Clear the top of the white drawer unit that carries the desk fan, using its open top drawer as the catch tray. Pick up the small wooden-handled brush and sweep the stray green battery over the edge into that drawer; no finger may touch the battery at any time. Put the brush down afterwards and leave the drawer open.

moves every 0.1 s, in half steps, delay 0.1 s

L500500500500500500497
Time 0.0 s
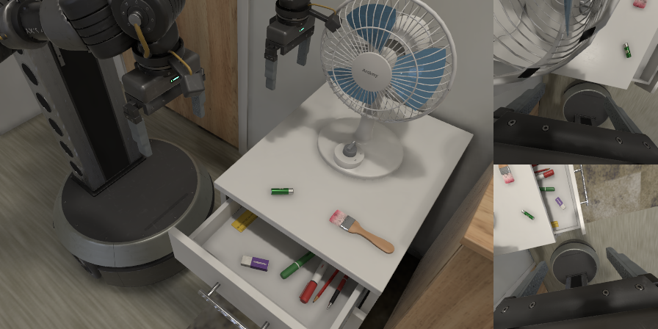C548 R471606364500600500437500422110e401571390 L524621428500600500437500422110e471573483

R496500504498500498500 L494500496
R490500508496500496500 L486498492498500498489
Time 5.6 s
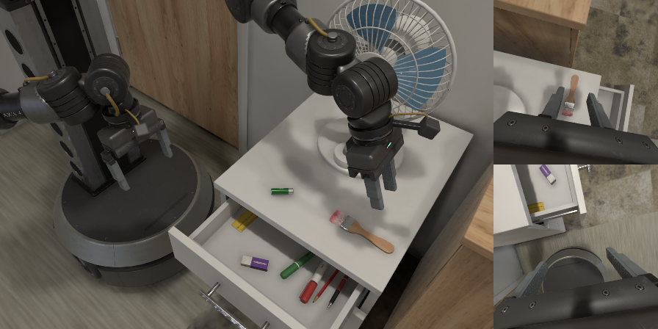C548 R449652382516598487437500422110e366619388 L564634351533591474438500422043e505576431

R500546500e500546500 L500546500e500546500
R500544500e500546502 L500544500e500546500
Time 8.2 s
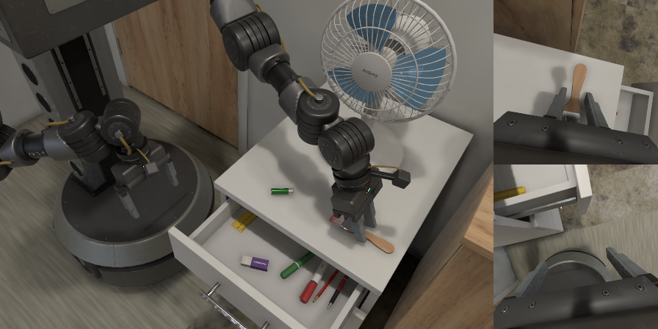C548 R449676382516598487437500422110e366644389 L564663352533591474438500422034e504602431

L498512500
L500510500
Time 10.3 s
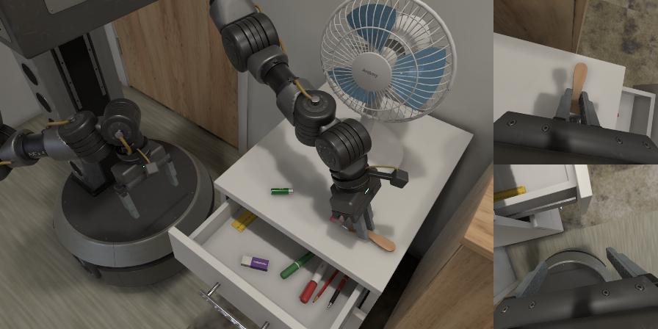C548 R449676382516598487437500422110e366644389 L564663352537589475440502420016e504604432

L498462516504480470500
L482464534504476470500
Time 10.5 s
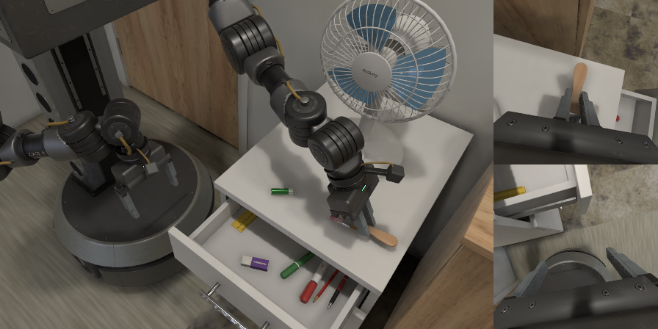C548 R449676382516598487437500422110e366644389 L564660353545587478444508418016e503606433

L462472556502474472500
L442480574502474476500
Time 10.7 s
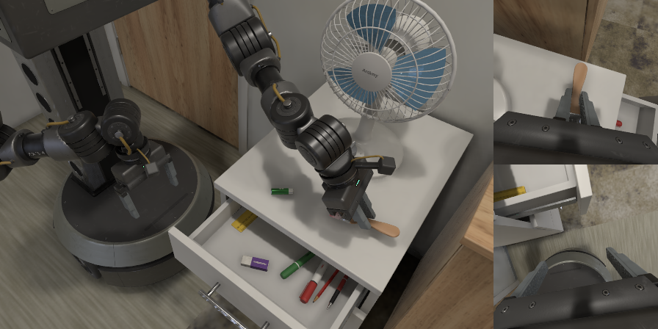C548 R449676382516598487437500422110e366644389 L563656355555582483451514414016e503609436

L432486584502472476500
L426488586502472478500
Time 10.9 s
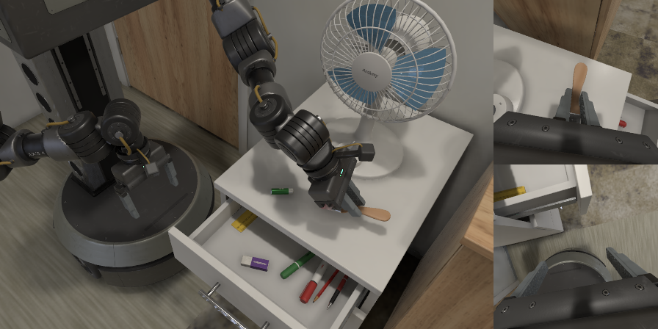C548 R449676382516598487437500422110e366644389 L559654360561578486458517411016e505613442

L428490586504472480500
L438492576504476484500
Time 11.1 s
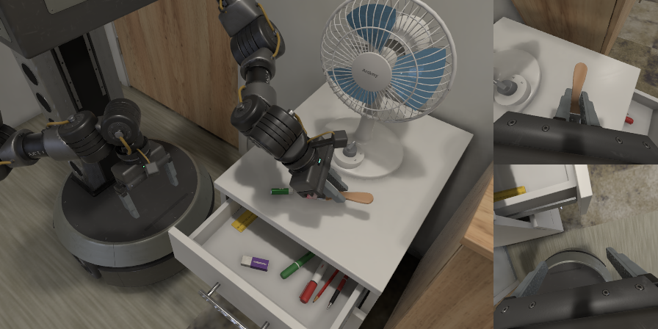C548 R449676382516598487437500422110e366644389 L550653370569572493470521407016e510613447

L450492564506480486500
L466492546504484490500
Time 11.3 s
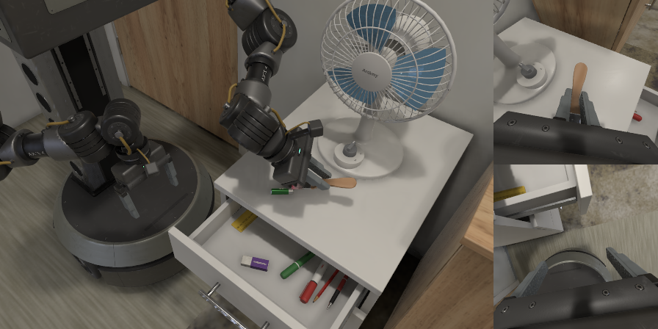C548 R449676382516598487437500422110e366644389 L544652378574568499478523405017e516608449

L478494530504488494500
L490496514
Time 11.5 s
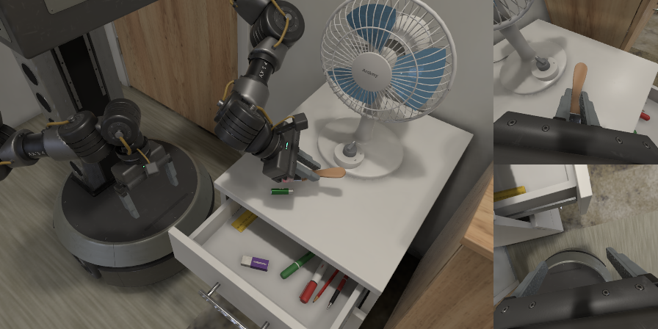C548 R449676382516598487437500422110e366644389 L540651383576565504484525404017e519604448

hold
hold
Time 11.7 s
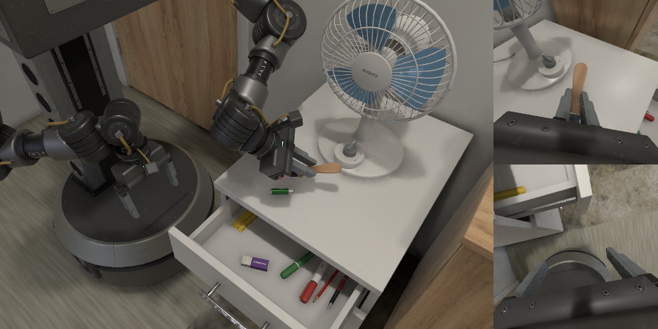C548 R449676382516598487437500422110e366644389 L538651384577564507487526404017e520603447

hold
hold
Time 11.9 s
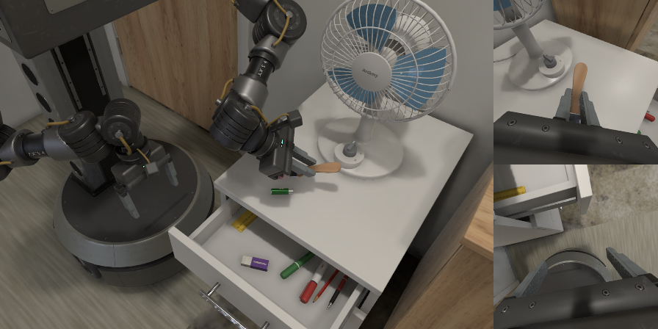C548 R449676382516598487437500422110e366644389 L538651385577564507487526404017e520603447

L502508500500500498500
L504516498
L504524492498500498500
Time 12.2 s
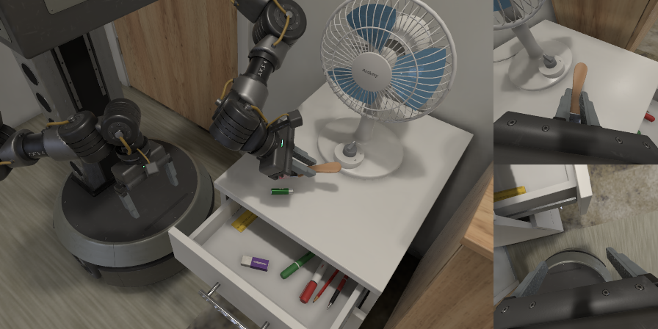C548 R449676382516598487437500422110e366644389 L538651385577564507487526404017e520603447

L502522486
L498516478
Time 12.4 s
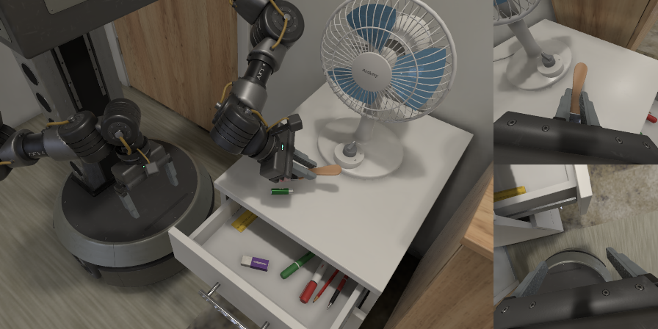C548 R449676382516598487437500422110e366644389 L539654384577563507488526404017e518605447

L494506472
L492500470
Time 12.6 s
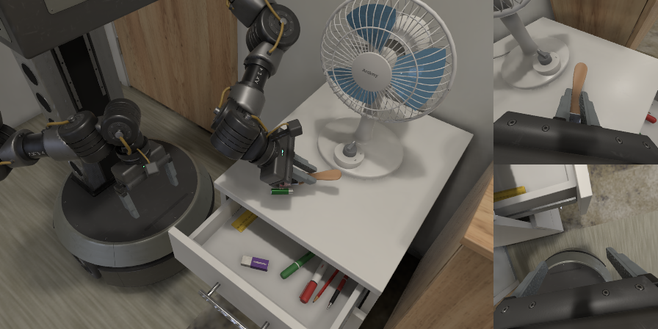C548 R449676382516598487437500422110e366644389 L539655382577563507488526404017e516606446

L492498468
L492500464
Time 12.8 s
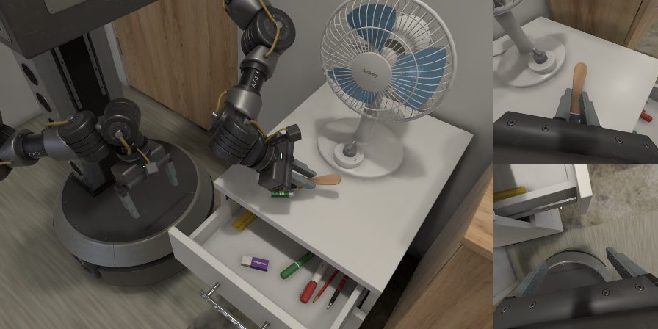C548 R449676382516598487437500422110e366644389 L538656380577563507488526404017e513607444

L490500458
L488500456
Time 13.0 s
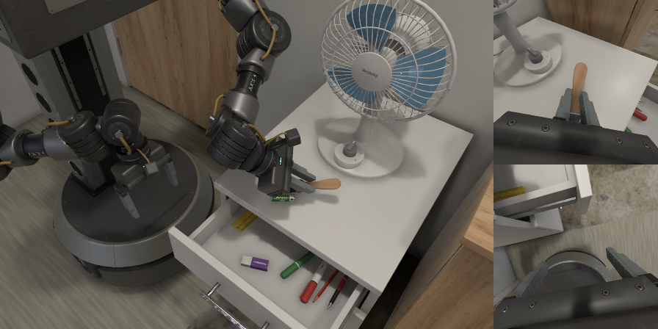C548 R449676382516598487437500422110e366644389 L537656376577563507488526404017e510608442

L488498456
L490500458
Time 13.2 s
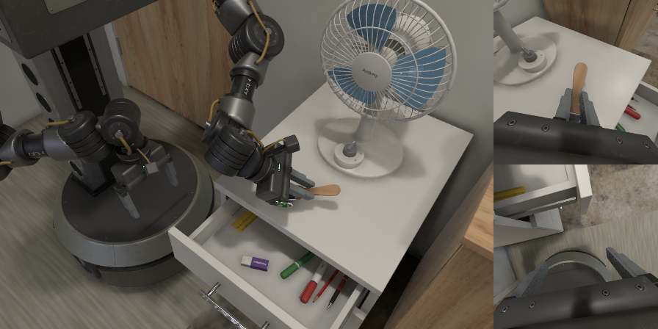C548 R449676382516598487437500422110e366644389 L537656373577563507488526404017e506608438

L492500458
L490500462
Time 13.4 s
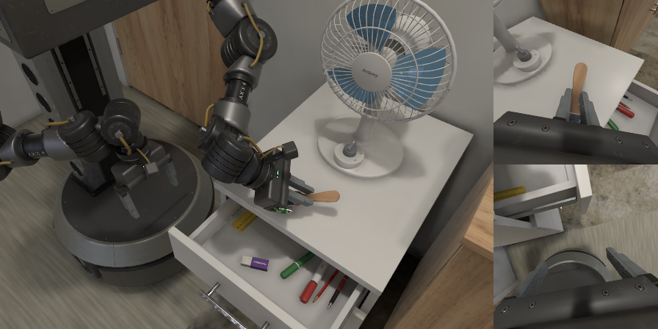C548 R449676382516598487437500422110e366644389 L536656367577563507488526404017e502608435

L490498464
L492498470
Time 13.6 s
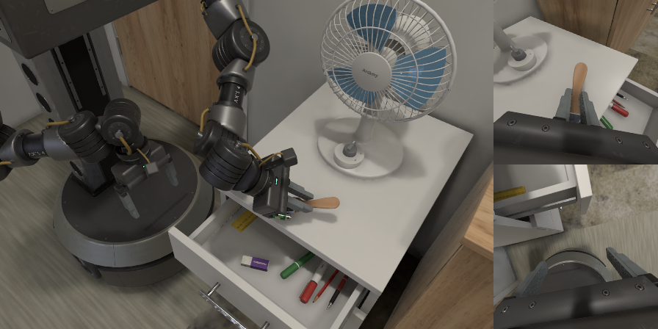C548 R449676382516598487437500422110e366644389 L535656364577563507488526404017e497608432

L494498474
hold
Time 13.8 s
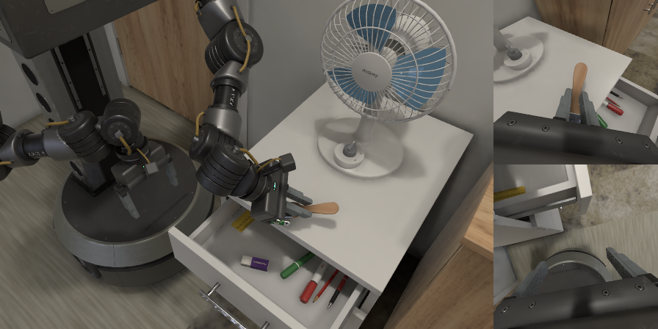C548 R449676382516598487437500422110e366644389 L534656360577563507488526404017e494607429

hold
L500500500
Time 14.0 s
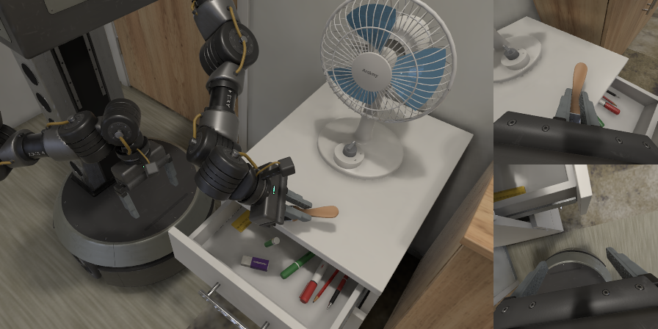C548 R449676382516598487437500422110e366644389 L533656359577563507488526404017e492607428

hold
hold
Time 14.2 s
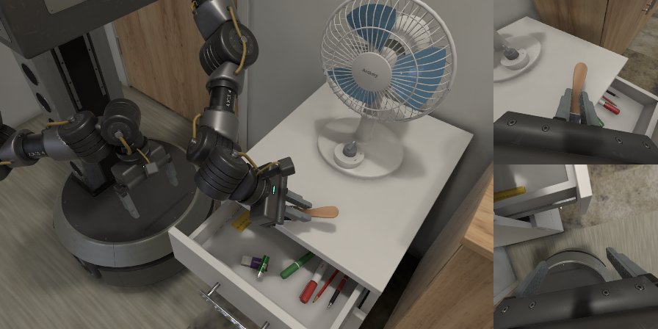C548 R449676382516598487437500422110e366644389 L534656359577563507488525404017e492607428

hold
hold
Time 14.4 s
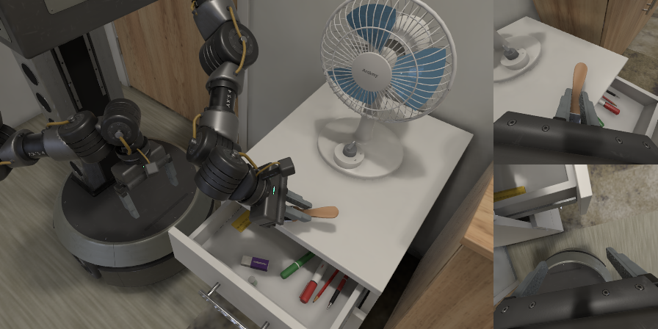C548 R449676382516598487437500422110e366644389 L534656359577563507488525404017e492607428

hold
hold
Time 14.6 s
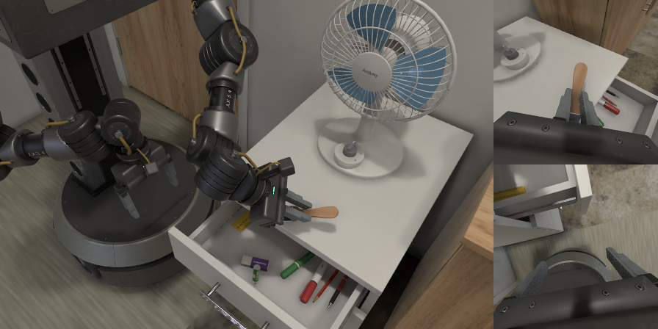C548 R449676382516598487437500422110e366644389 L534656359577563507488525404017e492607428

hold
hold
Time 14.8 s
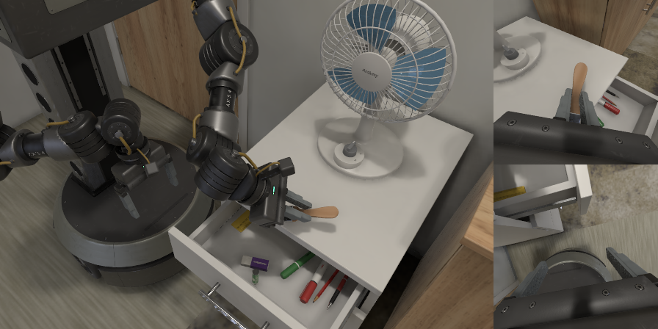C548 R449676382516598487437500422110e366644389 L533656359577563507488525404017e492607428

hold
L506496500500502502500
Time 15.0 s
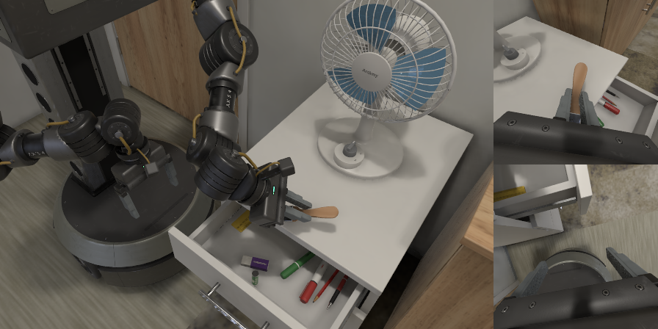C548 R449676382516598487437500422110e366644389 L533656359577563507488525404017e492607428

L514492498498504504500
L526490496496510510500
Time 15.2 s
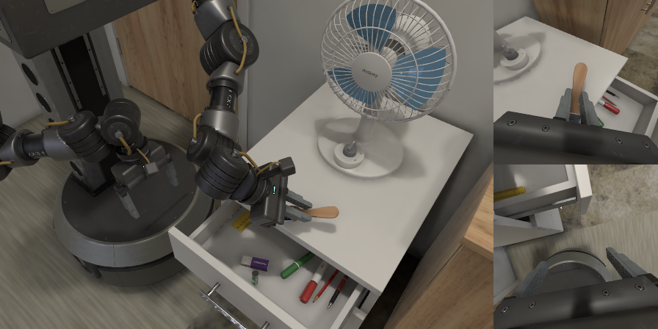C548 R449676382516598487437500422110e366644389 L534655359577564506487525404017e492607428

L536490494494514514500
L548496492494520520500
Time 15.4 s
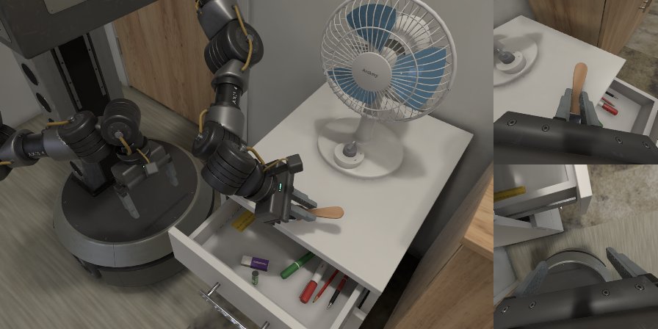C548 R449676382516598487437500422110e366644389 L536654358576565504484524404017e495607429

L556504488494522524500
L560514488494526526500
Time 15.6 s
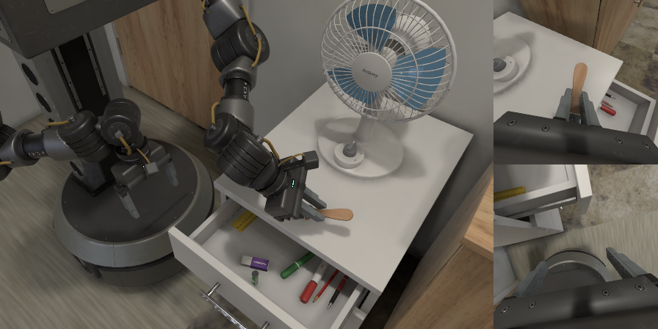C548 R449676382516598487437500422110e366644389 L541654357570571496475520405017e498608433

L560516486492526526500
L558518488494528526500
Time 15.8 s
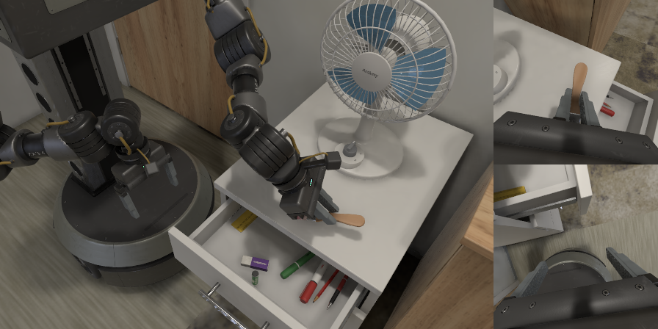C548 R449676382516598487437500422110e366644389 L547655356563577489465516408017e500610436

L558518486496528526500
L552520486498528526500
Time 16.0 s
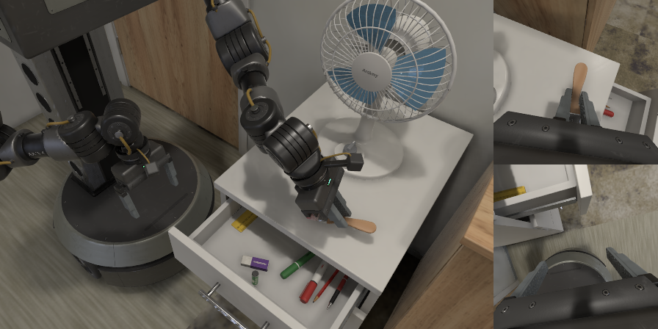C548 R449676382516598487437500422110e366644389 L553657355554582483456510411016e500612437

L548518486500526526500
L538520488500524522500
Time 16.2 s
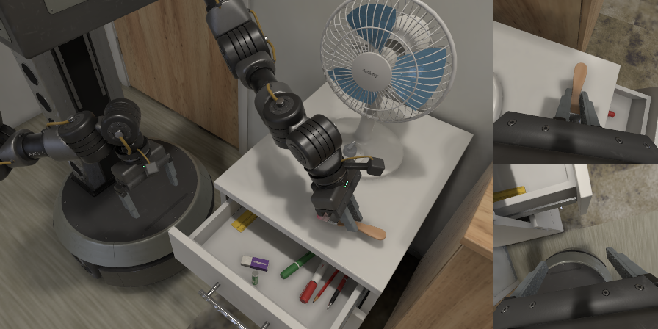C548 R449676382516598487437500422110e366644389 L558659353545586478447506415016e500611436

L528522490500518518500
L516524494500512510500
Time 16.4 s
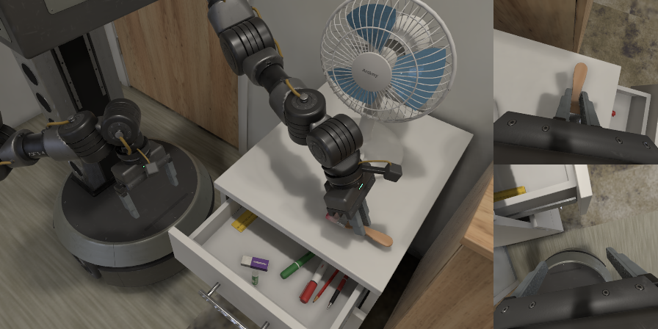C548 R449676382516598487437500422110e366644389 L562661352537589475441502419016e502607434

L506520496500506506500
hold
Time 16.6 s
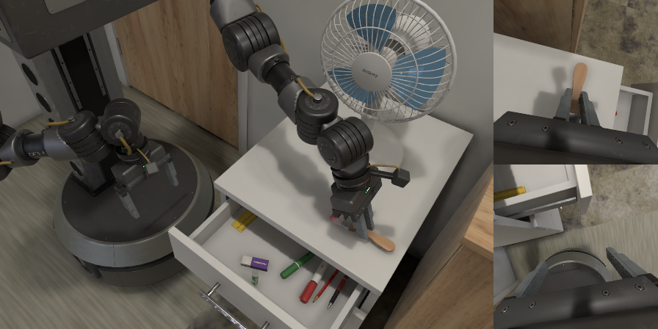C548 R449676382516598487437500422110e366644389 L563663352534590474438500421017e504603432

L500504500
L500500500
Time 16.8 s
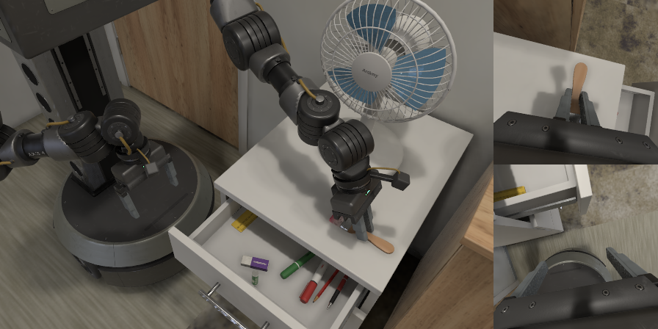C548 R449676382516598487437500422110e366644389 L563664352533591474438500422017e504602431

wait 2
L500500500500500500521
hold
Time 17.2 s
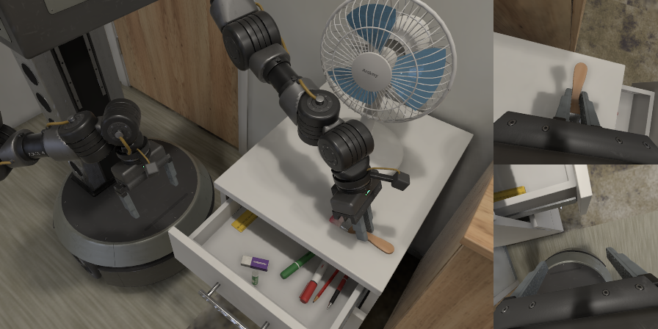C548 R449676382516598487437500422110e366644389 L563664352533591474438500422017e504602431

hold
hold
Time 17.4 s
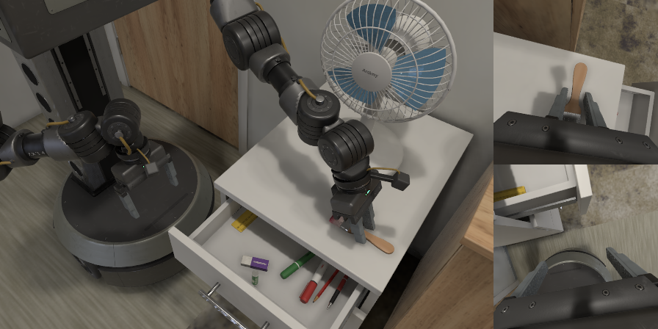C548 R449676382516598487437500422110e366644389 L563665352533591474438500422037e504602431

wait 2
L500494500
L498486502
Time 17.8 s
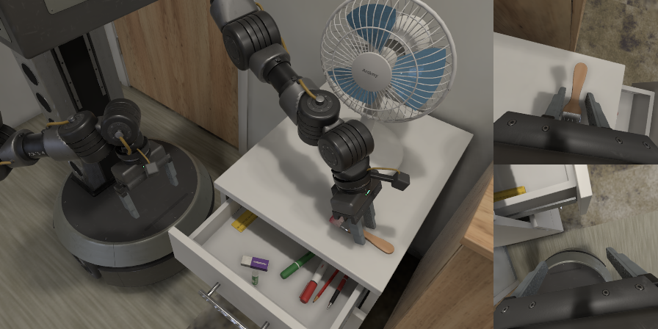C548 R449676382516598487437500422110e366644389 L563665352533591474438500422038e504602431

L496470502
L492452506500500498500
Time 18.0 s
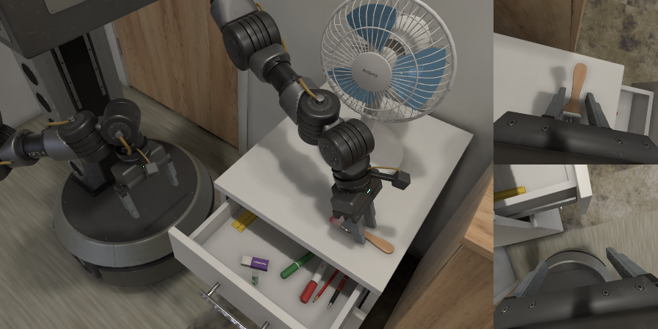C548 R449676382516598487437500422110e366644389 L563663352533591474438500422038e504602431

L484432510498500496505
L468420522494500492500
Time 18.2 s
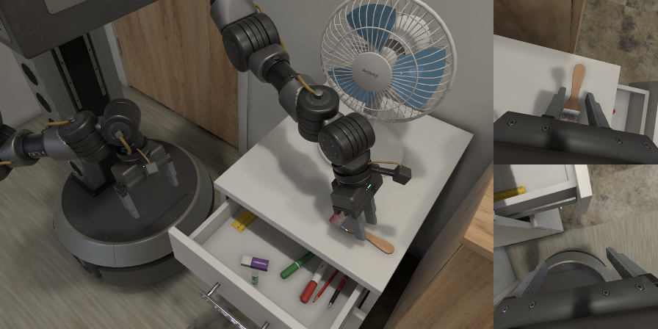C548 R449676382516598487437500422110e366644389 L563659352533591473438500422038e504604433

L454414532492500490509
L444416538490500486500
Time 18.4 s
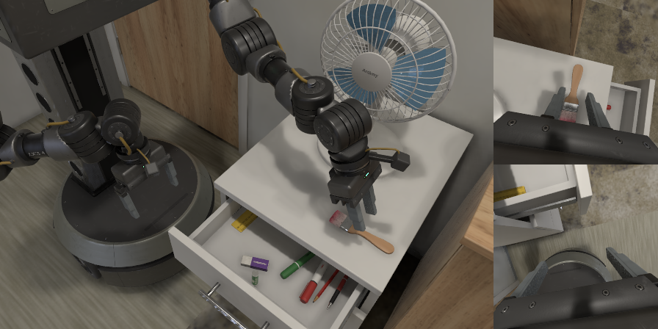C548 R449676382516598487437500422110e366644389 L560652354535589472438500422043e503609437

L446424536490500486500
L450436530490500488500
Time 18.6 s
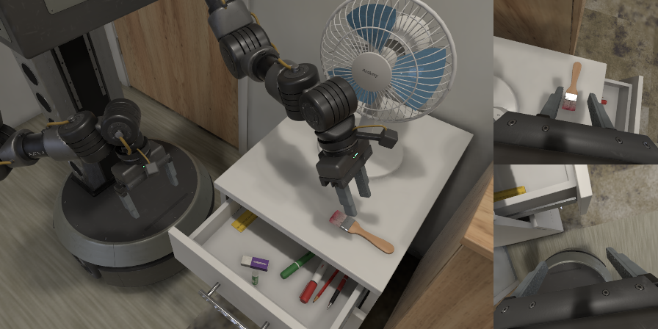C548 R449676382516598487437500422110e366644389 L555643357539587469437500422047e501615442

L462450524492500492504
L476466516
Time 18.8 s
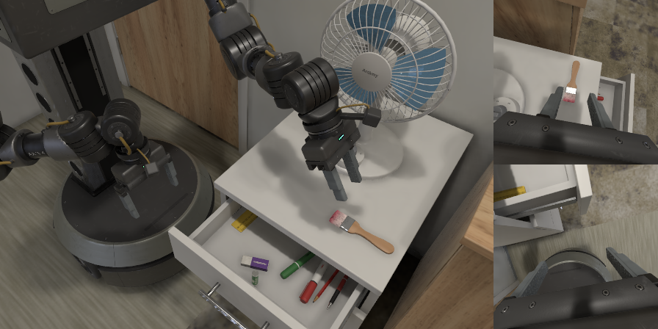C548 R449676382516598487437500422110e366644389 L550637360543584466437500422047e501619447

L486482510498498498500
hold
